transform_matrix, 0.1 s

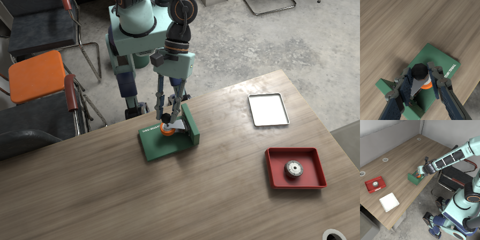R 470 18 129, 52 -33 -79, -54 -84 0, 30. Base. Camera 798 1 693, -47 8 -88, 25 97 -5
matrix: 0.660 -0.542 0.521 0.470 -0.427 -0.840 -0.334 0.018 0.618 -0.002 -0.786 0.129; gripper: 0.030
base: 0.000 0.000 0.000

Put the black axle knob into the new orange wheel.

matrix: 0.660 -0.542 0.521 0.470 -0.427 -0.841 -0.333 0.018 0.618 -0.003 -0.786 0.117; gripper: 0.020
